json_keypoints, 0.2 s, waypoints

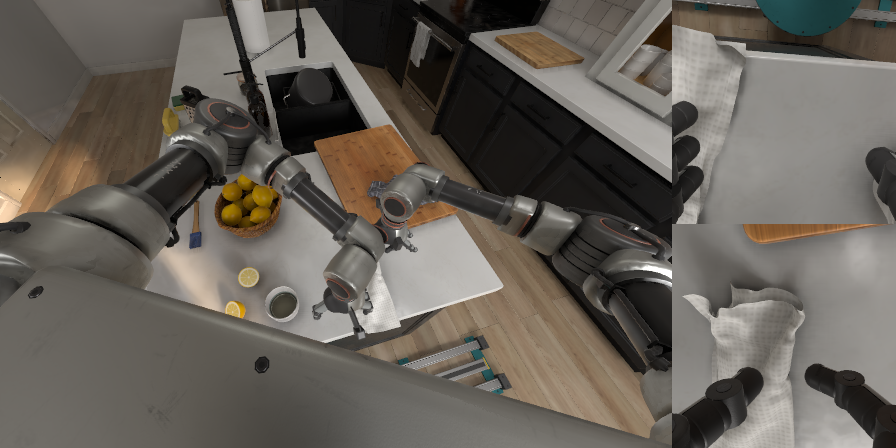R 473 -23 91, -4 4 -100, 51 -86 -5, 26, tips 0 -22 145, 23 102 130, 0 21 147, -23 96 135. L 288 49 78, -2 4 -100, -51 86 5, 106, tips 0 63 145, 23 -61 146, 0 -61 147, -23 -61 147. Base. Head 15 56. Camera 119 17 723, 54 14 -83, 26 -97 0
{"right": {"points": [477.6, -27.5, 210.4, 461.4, -3.3, 91.8, 484.9, -42.5, 89.4], "thumb": [0.0, -22.5, 144.7], "index": [23.0, 101.5, 130.1], "middle": [0.0, 21.0, 146.7], "ring": [-23.0, 95.6, 135.1]}, "left": {"points": [290.0, 44.2, 197.8, 255.5, 103.6, 80.8, 320.5, -4.7, 75.0], "thumb": [0.0, 62.7, 145.4], "index": [23.0, -60.9, 146.4], "middle": [0.0, -61.4, 146.7], "ring": [-23.0, -60.6, 146.7]}, "base": [0.0, 0.0, 0.000], "head": [0.260, 0.979]}

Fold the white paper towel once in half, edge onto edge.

{"right": {"points": [481.9, 7.4, 202.8, 467.0, 32.8, 84.2, 490.7, -7.0, 81.8], "thumb": [0.0, -23.0, 144.3], "index": [23.0, 102.8, 129.7], "middle": [0.0, 21.3, 146.4], "ring": [-23.0, 100.3, 130.9]}, "left": {"points": [290.0, 45.8, 197.8, 255.9, 104.2, 80.6, 320.2, -3.1, 75.3], "thumb": [0.0, 63.5, 144.7], "index": [23.0, -62.1, 146.3], "middle": [0.0, -60.8, 146.7], "ring": [-23.0, -60.9, 146.6]}, "base": [0.1, -0.1, 0.000]}
